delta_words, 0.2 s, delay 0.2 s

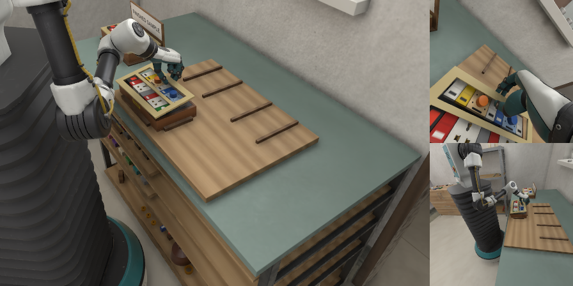R -119 643 1010, 11 99 3, 80 -10 60, 13, tips 15 32 124, 24 60 125, 7 60 124, -10 43 56, -22 41 51. Base. Camera 743, 3 67 74, 100 -4 0

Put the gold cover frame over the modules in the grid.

R right 6 down 1 near 2 tipaway 1 tipleft 1 close 13t504533485i497483493m499484492r500500500l500500500 B500500500
